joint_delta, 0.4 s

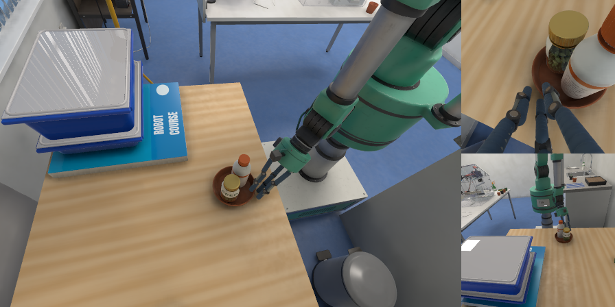R joints -27 14 57 109 0 -38 146, 536 258 37, 55 28 -79, 77 -54 34, 24. Torso joints 163. Camera 746 496 690, -19 -51 -84, -97 21 10

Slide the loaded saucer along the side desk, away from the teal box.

R501508501492499500500500
